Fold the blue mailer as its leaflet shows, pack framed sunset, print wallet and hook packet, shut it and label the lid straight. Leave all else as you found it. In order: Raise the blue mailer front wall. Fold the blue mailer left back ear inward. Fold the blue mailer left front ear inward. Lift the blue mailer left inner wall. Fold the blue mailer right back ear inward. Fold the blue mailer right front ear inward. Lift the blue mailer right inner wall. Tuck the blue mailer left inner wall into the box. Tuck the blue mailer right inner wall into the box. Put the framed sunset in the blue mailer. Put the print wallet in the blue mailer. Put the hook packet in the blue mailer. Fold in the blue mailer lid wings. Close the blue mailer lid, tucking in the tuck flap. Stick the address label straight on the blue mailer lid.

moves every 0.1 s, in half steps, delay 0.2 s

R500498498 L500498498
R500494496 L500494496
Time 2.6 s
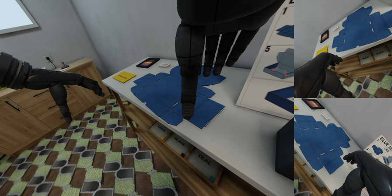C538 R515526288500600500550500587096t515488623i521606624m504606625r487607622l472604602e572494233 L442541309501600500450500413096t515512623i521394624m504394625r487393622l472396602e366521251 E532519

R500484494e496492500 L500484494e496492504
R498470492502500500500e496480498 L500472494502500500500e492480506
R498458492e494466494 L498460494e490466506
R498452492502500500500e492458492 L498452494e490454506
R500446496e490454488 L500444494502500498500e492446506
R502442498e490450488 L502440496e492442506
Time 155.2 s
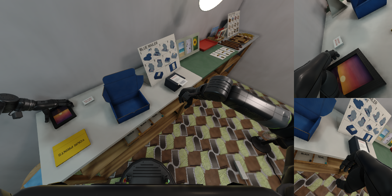C550 R550610334501600493475507597027t515526624i521568625m504568625r487569622l472571609e623577274 L360639335510599495432503427096t515530612i521377613m504377614r487376610l471380589e365560259 E500548

Lt500502499i500500501m500502502
Lt500497503i500507505m500508506r500508506l501507507
Lt500493505i500512508m500512508r500511508l500511509
Lt500492505i500512508m500512508r500512508l500511508
Lt500494503i500503502m500505503r500506503l500504503
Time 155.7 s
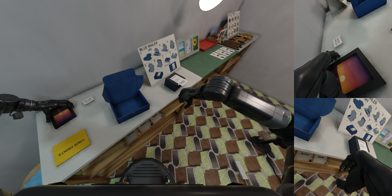C550 R550610334501600493475507597027t515526624i521568625m504568625r487569622l472571609e623577274 L360639335509599495432503427096t515527614i521380616m504380617r488379613l472384593e365560259 E500548

Lt500504497i500499498m500507503r500501500l500502502
Lt500500499i500508503m500503500r500502501l500503502
Lt500493502i500512504m500504500r500501500
Lt500486505i500514505m500508501r500503501l500503502
Lr500503501
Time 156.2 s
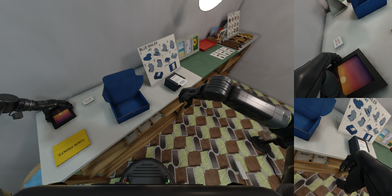C550 R550611334501600493475507597027t515526624i521568625m504568625r487569622l472571609e623577274 L360639336510599496432504427096t515524616i521388621m504387623r487388619l472395602e364560259 E500548

L502500498t500488504i499514505m500508502
L502496500t500490503i499515505
L504494500r500504501
L502492500
L502490500t497491502
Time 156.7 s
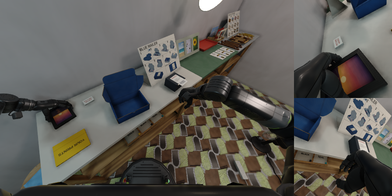C550 R550610334501600493475507597027t515526624i521568625m504568625r487569622l472571609e623577274 L360638335510599495431503427096t516520619i521388622m504389623r487388619l472398604e364560259 E500548

hold
hold
Lt495491502r501503501
hold
hold
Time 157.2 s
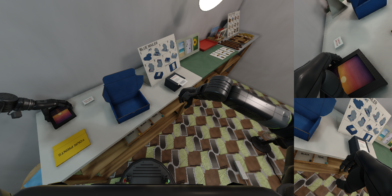C550 R550610334501600493475507597027t515526624i521568625m504568625r487569622l472571609e623577274 L360638335509599495432503427096t517520619i521388622m504389623r487389619l472398604e364560258 E500548

hold
L504496500
L506494500
hold
hold
